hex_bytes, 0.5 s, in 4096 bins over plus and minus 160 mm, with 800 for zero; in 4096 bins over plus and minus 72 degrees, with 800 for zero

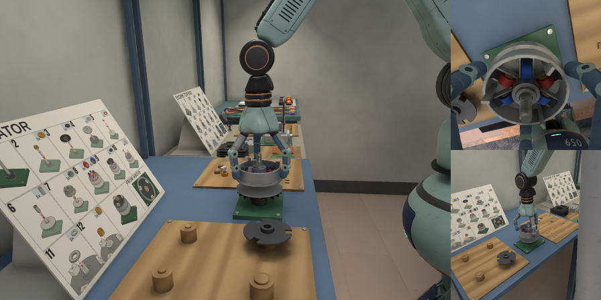R 69 251 710, 0 100 0, 88 0 47, 104, tips 0 -61 147, 52 30 147, -52 29 147. Base. Camera 342, -1 27 96, 100 4 0

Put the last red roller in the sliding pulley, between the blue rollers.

80080080080080080069D8008508017A27C77FF86F7D07FF800800800
